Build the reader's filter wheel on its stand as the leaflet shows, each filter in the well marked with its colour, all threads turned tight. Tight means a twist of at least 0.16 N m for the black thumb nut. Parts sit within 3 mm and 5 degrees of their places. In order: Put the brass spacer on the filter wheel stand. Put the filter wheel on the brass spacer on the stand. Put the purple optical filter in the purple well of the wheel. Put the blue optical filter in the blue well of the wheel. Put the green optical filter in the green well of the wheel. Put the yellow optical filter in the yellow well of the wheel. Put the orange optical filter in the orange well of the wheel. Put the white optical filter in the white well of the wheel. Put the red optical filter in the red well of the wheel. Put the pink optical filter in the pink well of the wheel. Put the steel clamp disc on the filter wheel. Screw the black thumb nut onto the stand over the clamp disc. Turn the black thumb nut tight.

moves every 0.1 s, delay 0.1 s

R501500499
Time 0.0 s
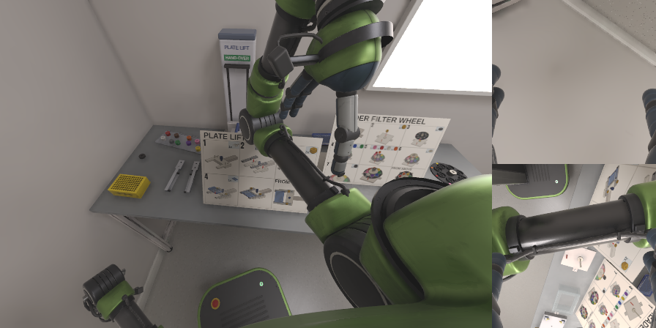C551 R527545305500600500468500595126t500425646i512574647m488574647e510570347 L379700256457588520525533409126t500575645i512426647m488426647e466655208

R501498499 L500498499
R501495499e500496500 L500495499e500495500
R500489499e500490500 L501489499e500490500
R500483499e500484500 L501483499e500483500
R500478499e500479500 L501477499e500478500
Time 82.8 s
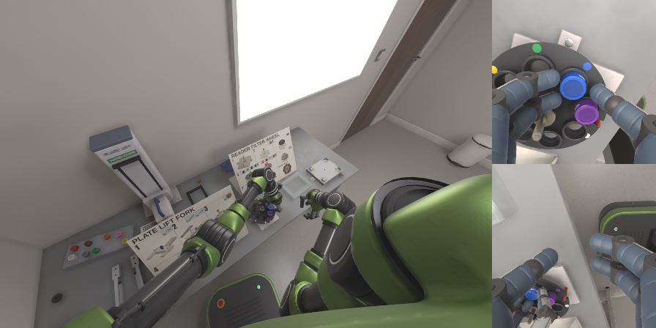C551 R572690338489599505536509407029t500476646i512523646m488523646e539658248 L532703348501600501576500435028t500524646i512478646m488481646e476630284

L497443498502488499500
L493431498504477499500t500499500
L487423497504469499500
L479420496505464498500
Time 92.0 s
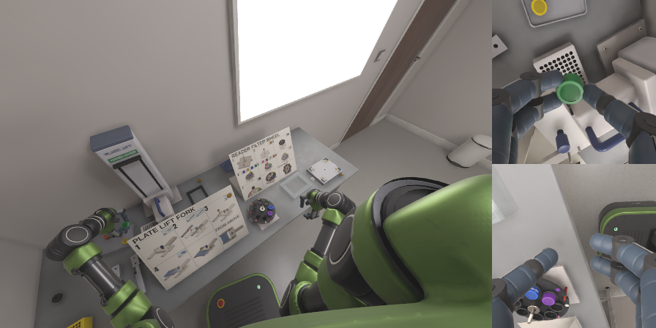C551 R572690338489599505536509407029t500476646i512523646m488523646e540658248 L376672317495597526501474597016t500515645i512482646m488483647e436658232

L574466532499523502500
L573466532498523502500
L573466532498523502500
L573466531497524502500
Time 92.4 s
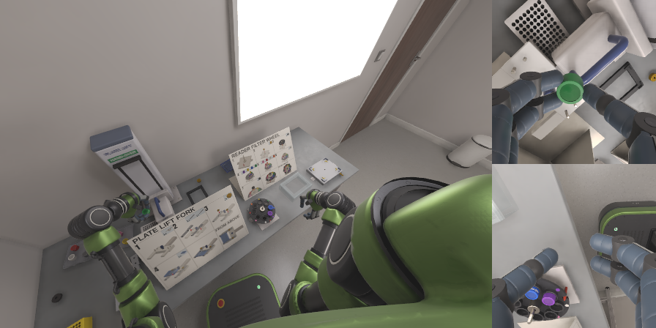C551 R572690338489599505536509407029t500476646i512523646m488523646e540658248 L399661327498597525526477594016t500515645i512482646m488483647e436658237

L574467531497524502500
L574467530496524502500
L575468530496524501500
L576468530495525501500
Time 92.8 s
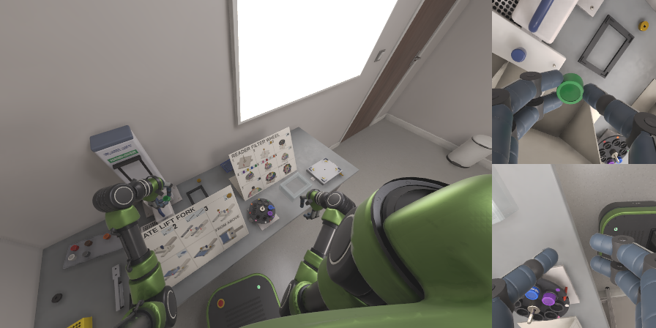C551 R572690338489599505536509407029t500476646i512523646m488523646e540658248 L422651337501598521550481585016t500515645i512482646m488483647e435656248

L577470529495525500500
L577471527495525500500
L578474526495524500500
L579476524496523500500
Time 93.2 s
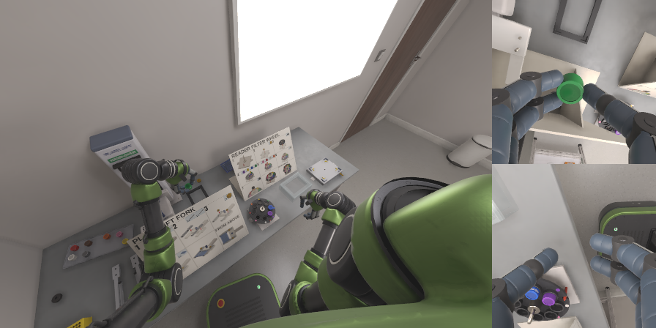C551 R572690338489599505536509407029t500476646i512523646m488523646e540658248 L446643346505599514571486570016t500515645i512482646m488483647e438650264

L581480523496523500500
L582484521496522500500
L583489519496522499500
L583496516496521499500
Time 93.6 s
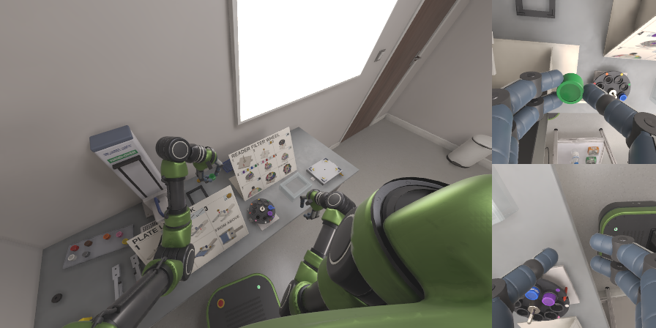C551 R572690338489599505536509407029t500476646i512523646m488523646e540658248 L471637353507599508586490551016t500515645i512482646m488483647e447643277

L583503513496520499500
L582513510497519500500
L580522507497518500500
L575534503498517500500
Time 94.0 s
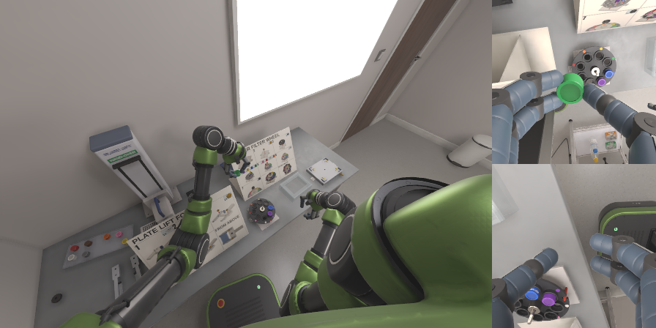C551 R572690338489599505536509407029t500476646i512523646m488523646e539658248 L497640357508600502595492532016t500515645i512482646m488483647e459637283

L569544501498515500500
L561556498499514501500
L552564496500512501500
L542572495501510502500
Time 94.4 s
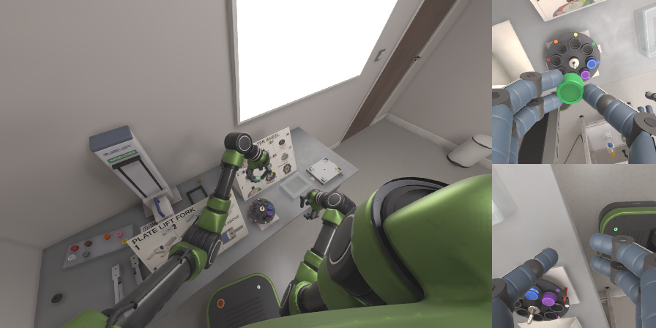C551 R572690338489599505536509407029t500476646i512523646m488523646e539658248 L518656358506600498599494516016t500515645i512482646m488483647e467635282

L532576494501508503500
L522574495502506503500
L514569496502505503500
L507558497503503503500
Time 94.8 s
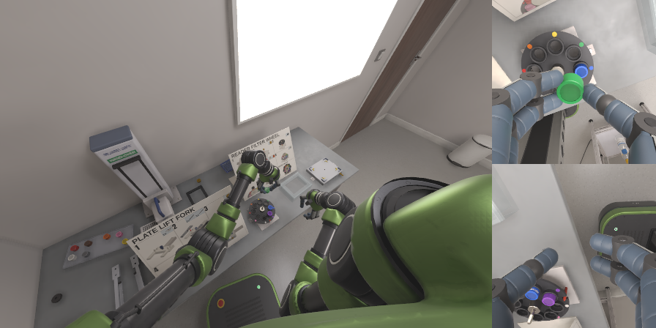C551 R572690338489599505536509407029t500476646i512523646m488523646e539658248 L527679356503600498600498508016t500515645i512482646m488483647e470637279

L503548498502502503500
L500538498502501502500
L500533498
L499530498
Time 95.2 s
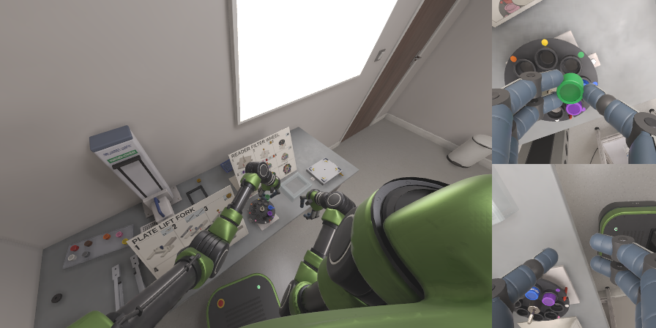C551 R572690338489599505536509407029t500476646i512523646m488523646e539658248 L528693356500600500600500506016t500515645i512482646m488483647e471637278

L499528499
L499520499
hold
hold
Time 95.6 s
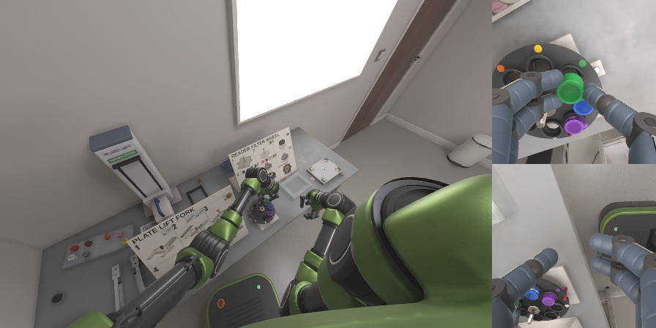C551 R572690338489599505536509407029t500476646i512523646m488523646e539658248 L528700356500600500600500506016t500515645i512482646m488483647e471637279

hold
hold
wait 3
L499499498t500493498m500508497
hold
